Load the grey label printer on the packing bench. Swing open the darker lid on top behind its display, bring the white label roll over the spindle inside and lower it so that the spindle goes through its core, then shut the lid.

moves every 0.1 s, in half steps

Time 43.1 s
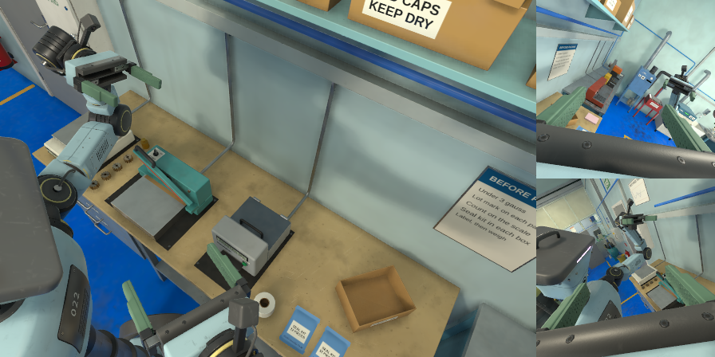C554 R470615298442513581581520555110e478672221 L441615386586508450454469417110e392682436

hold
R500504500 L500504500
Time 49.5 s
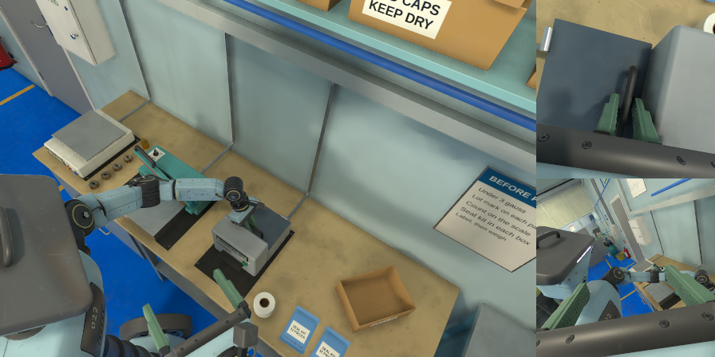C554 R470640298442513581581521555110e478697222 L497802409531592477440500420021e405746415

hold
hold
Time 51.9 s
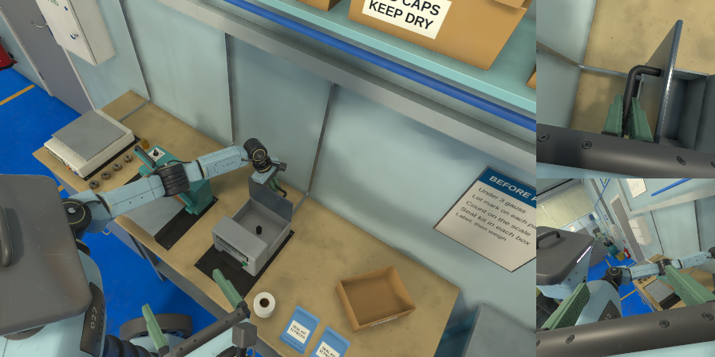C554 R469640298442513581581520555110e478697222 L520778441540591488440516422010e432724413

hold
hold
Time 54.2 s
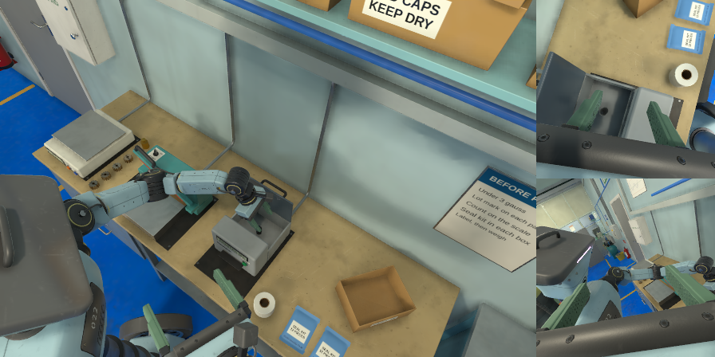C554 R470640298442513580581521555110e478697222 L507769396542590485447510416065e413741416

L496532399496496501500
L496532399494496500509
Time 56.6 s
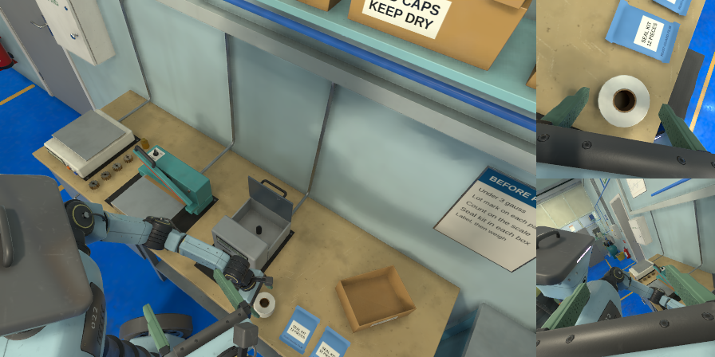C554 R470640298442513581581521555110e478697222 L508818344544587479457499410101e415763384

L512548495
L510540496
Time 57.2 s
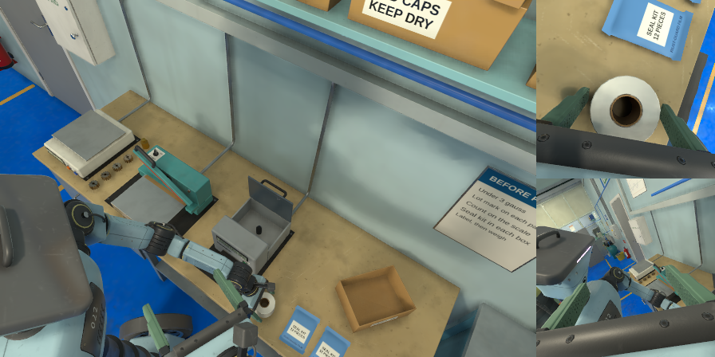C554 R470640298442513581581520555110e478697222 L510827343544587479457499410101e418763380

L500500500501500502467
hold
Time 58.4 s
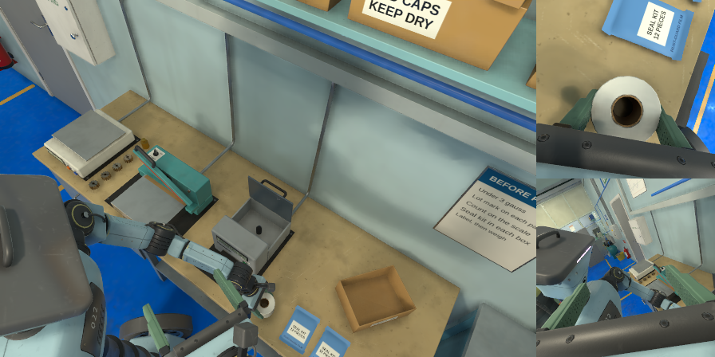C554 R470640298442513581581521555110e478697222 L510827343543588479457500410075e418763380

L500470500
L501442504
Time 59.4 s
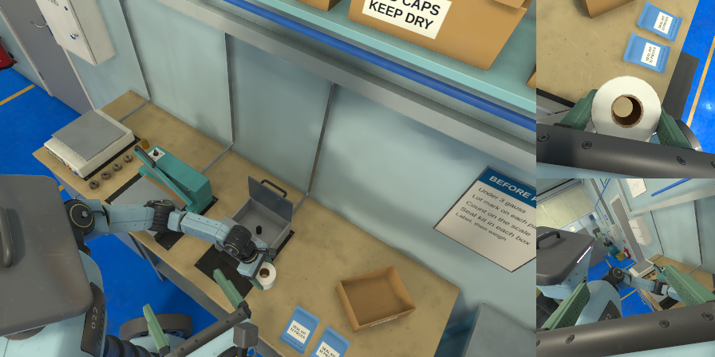C554 R470640298442513581581521555110e478697222 L509785358544587478455500411075e418754398

L495442585500504500500e489470545
L493462594e480474544
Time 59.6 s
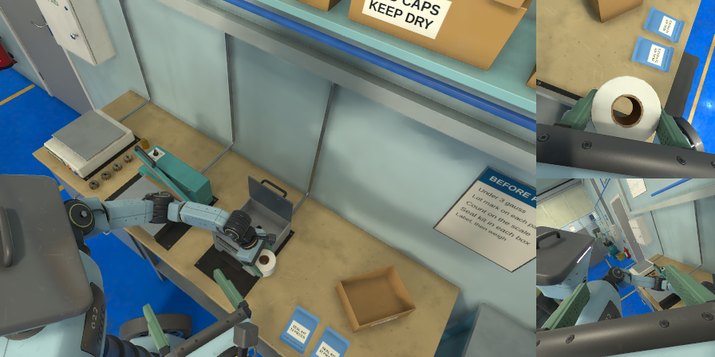C554 R470640298442513580581521555110e478697222 L509779367543587478454500411075e417751404

L491476601e476474545
L491488604500502500500
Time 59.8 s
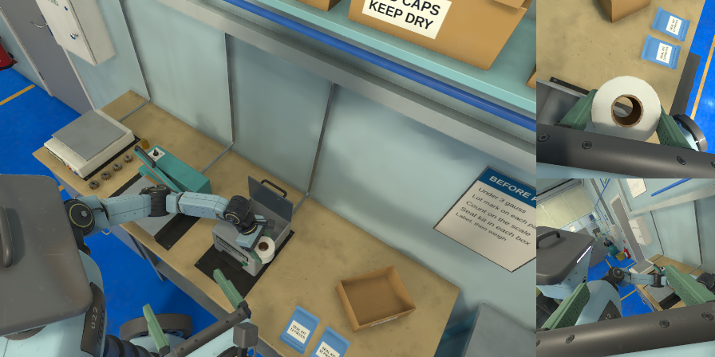C554 R470640298442513581581521555110e478697222 L508776378543587478454500411075e414748409

L492496606
L491500604
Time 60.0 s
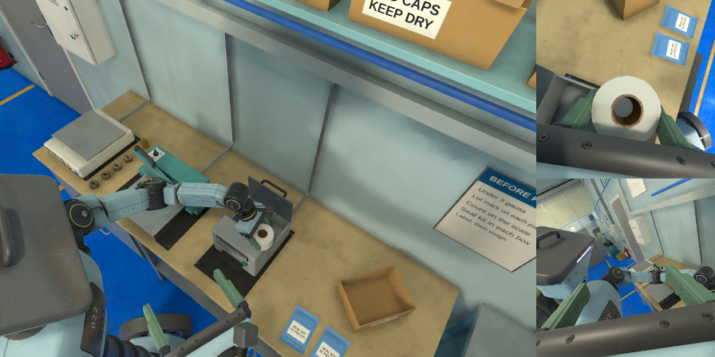C554 R470640298442513581581521555110e478697222 L507776389543587477453500412075e412745413

L491500604500502500500
L491506604
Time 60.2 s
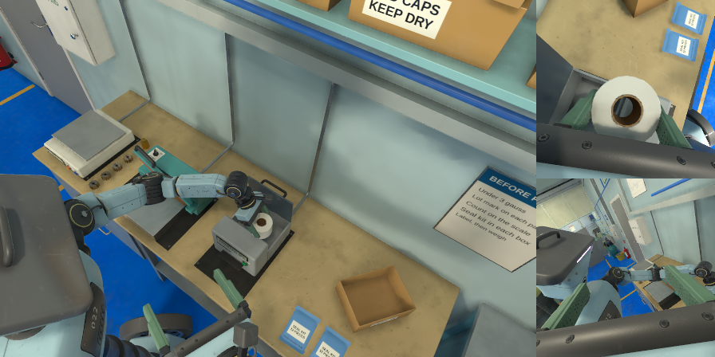C554 R470640298442513581581521555110e478697222 L506776400542588477452500412075e409742416

L491518599
L492546579
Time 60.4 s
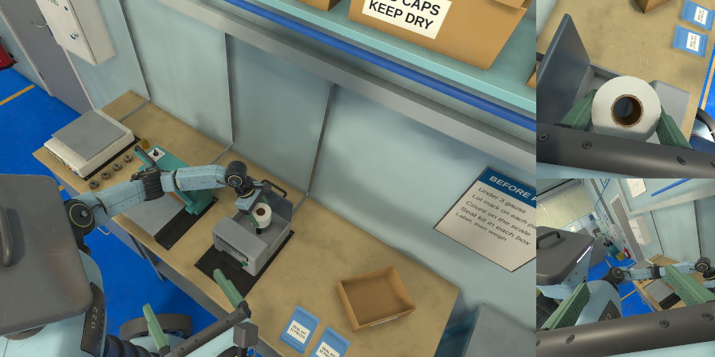C554 R470640298442513581581521555110e478697222 L505778411542588476452500412075e408740419

L495574558e501514489
L495588531500502500500e504526478
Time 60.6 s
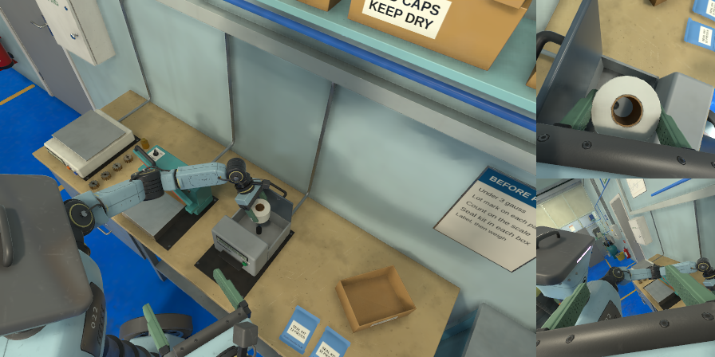C554 R470640298442513581581521555110e478697222 L505786418542587476452500412075e408741418

L498584510
L499564498
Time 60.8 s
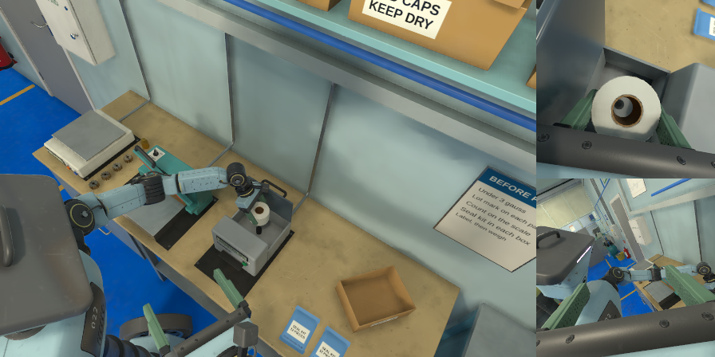C554 R470640298442513581581521555110e478697222 L505795420542587476451499413075e409744415

L499538498
L499516498
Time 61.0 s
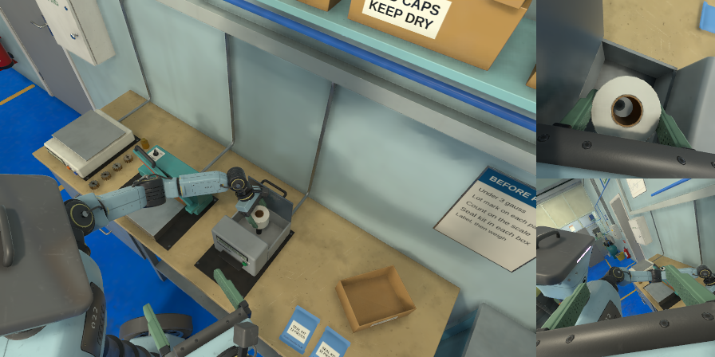C554 R470640298442513581581521555110e478697222 L505800420542587476451500413075e409745414

hold
hold
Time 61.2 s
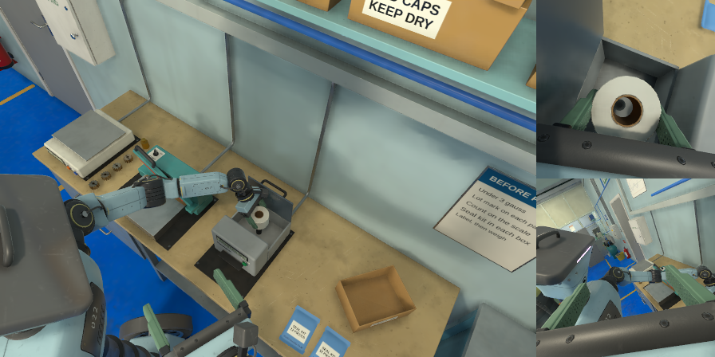C554 R470640298442513581581521555110e478697222 L505800420542588476451500413075e409745414

hold
L500510500
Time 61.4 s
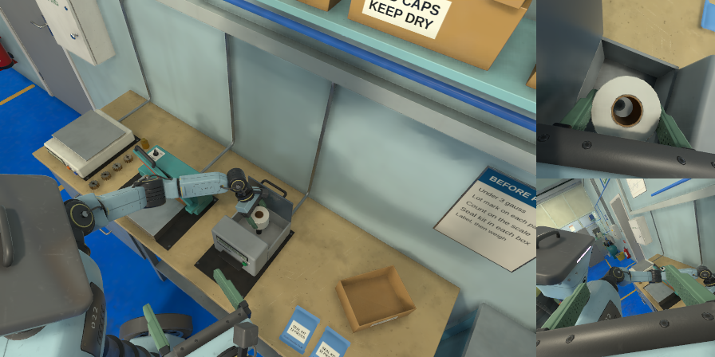C554 R470640298442513581581521555110e478697222 L505800420542588476451500413075e409745414

L501524502
L501538502
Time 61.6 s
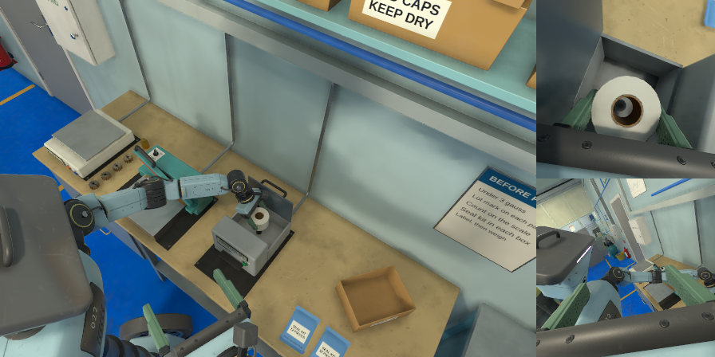C554 R470640298442513581581521555110e478697222 L505804420542587476451500413075e410746413

L501548502
L501550502
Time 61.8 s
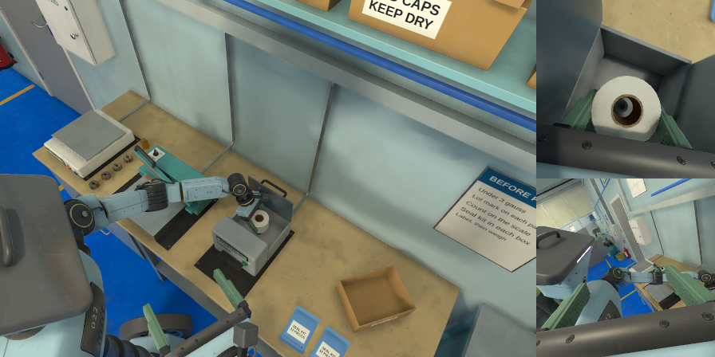C554 R470640298442513581581521555110e478697222 L505810420542588476451500413075e412747411

L502548499
L500548500
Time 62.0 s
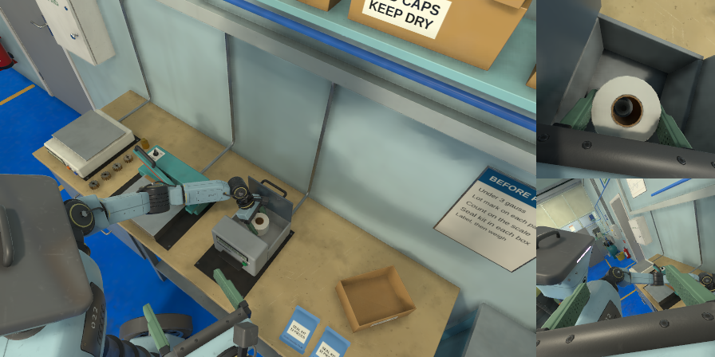C554 R470640298442513581581521555110e478697222 L505815420542587476451500413075e413748409

L499548498
L500540500
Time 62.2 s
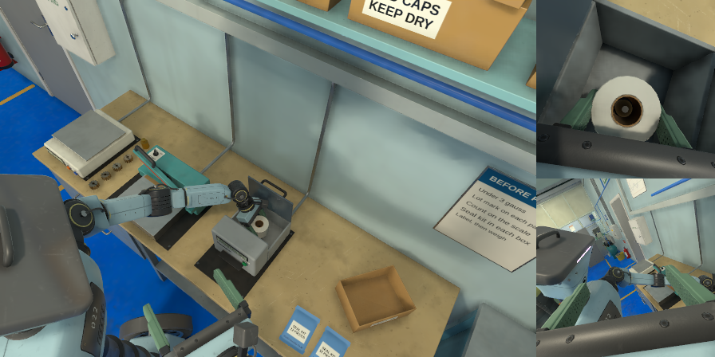C554 R470640298442513581581521555110e478697222 L505820420542588476451500413075e416749407

L500528500
L500520500
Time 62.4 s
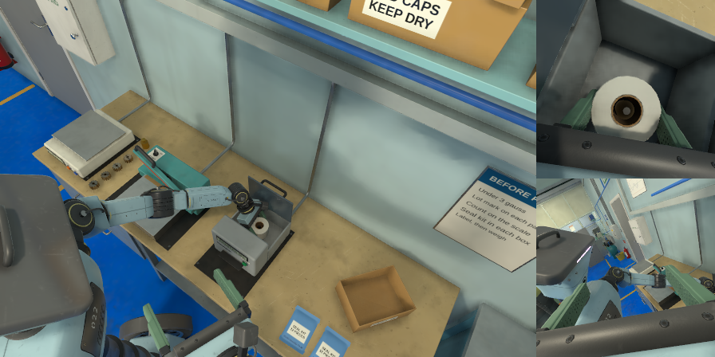C554 R470640298442513581581521555110e478697222 L505823420542588476451500413075e418749405

L499516498
L500508500
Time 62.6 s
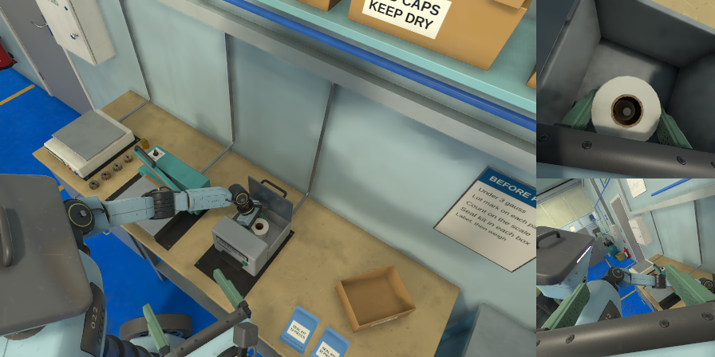C554 R470640298442513581581520555110e478697222 L505824420542588477451500413075e419749404

hold
hold
hold
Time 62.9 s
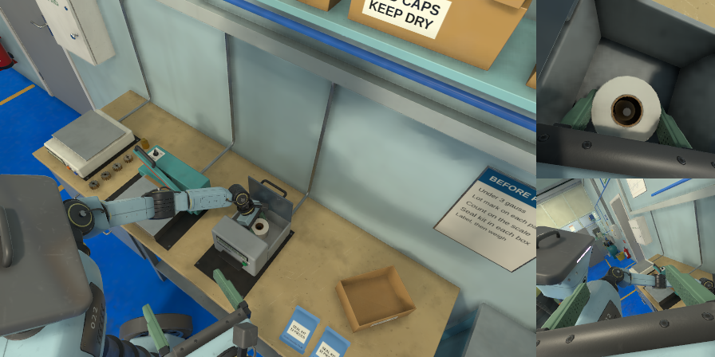C554 R470640298442513581581520555110e478697222 L506824420542588477451500413075e419749404

L500500500500500500500
hold
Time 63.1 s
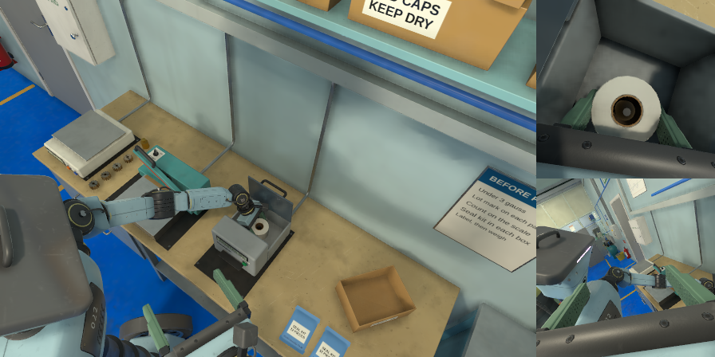C554 R470640298442513581581521555110e478697222 L506824420542588477451501413075e419749404

hold
hold
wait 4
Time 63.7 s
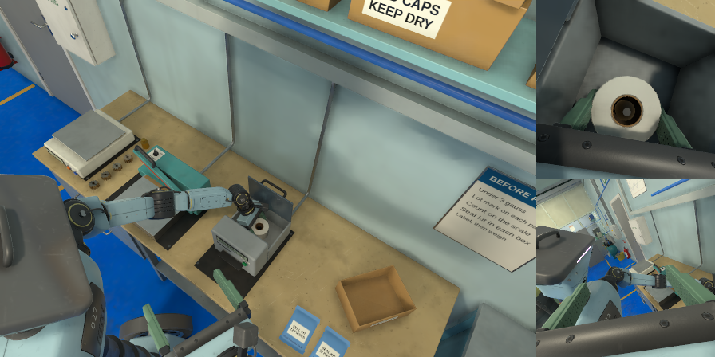C554 R470640298442513581581521555110e478697222 L506824420542588477451500413075e419749404

L500500500500500500510
hold
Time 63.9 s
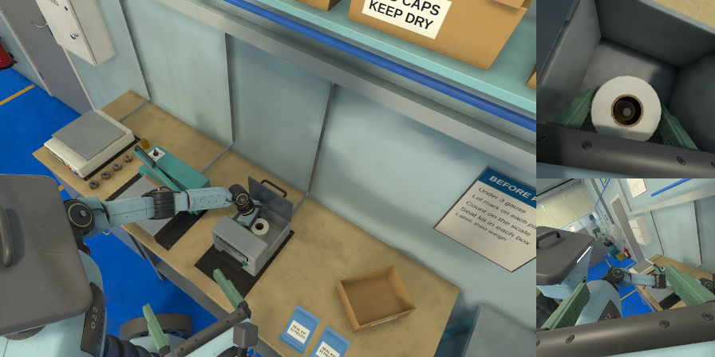C554 R470640298442513581581521555110e478697222 L505824420542588477451500413085e419749404

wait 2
L500498500
L500488500
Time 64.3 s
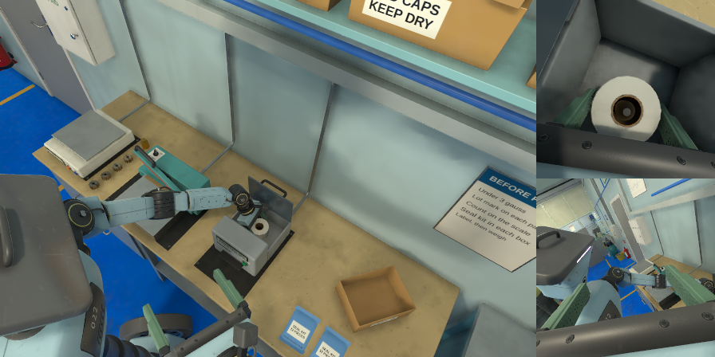C554 R470640298442513581581521555110e478697222 L506824420542588477451500413085e419749404

L498474501497500500500
L498450501
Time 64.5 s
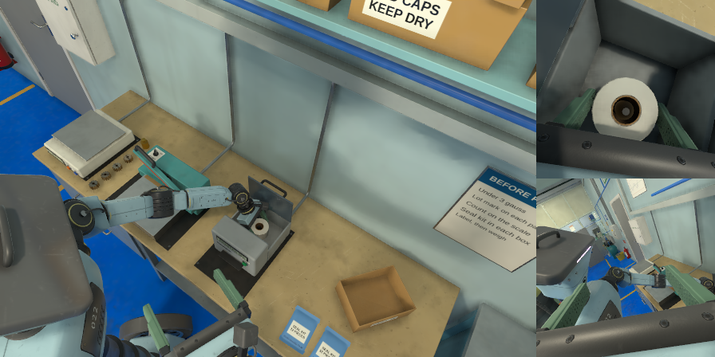C554 R470640298442513581581521555110e478697222 L505822420542588476451500413085e417749406

L497430500500500500476
L495416494506502500500
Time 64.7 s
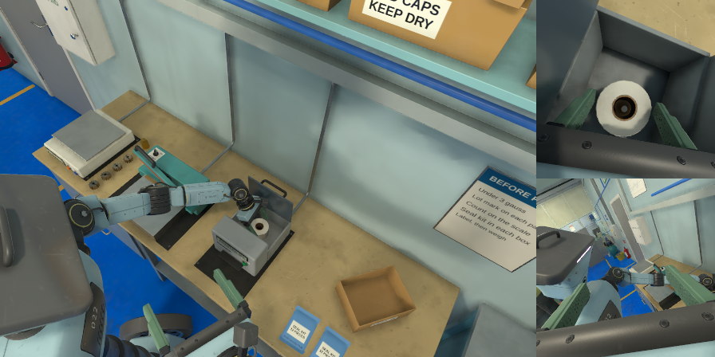C554 R470640298442513580581521555110e478697222 L505814420542588476451500413076e413748409

L491410489508506501460
L488406486510508499469
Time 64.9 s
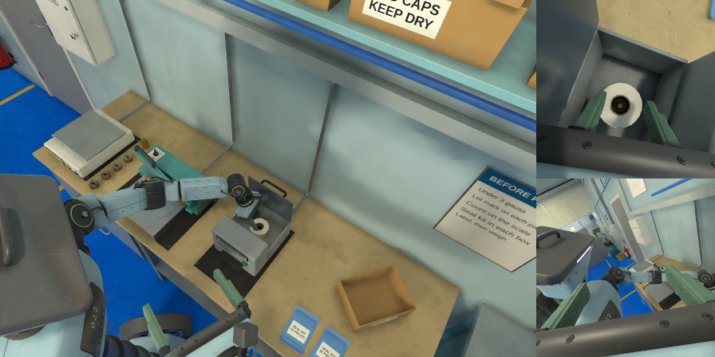C554 R470640298442513580581521555110e478697222 L504804419542588479450503414048e409745414

L485406489513508499472e470478532
L489402499513508499500
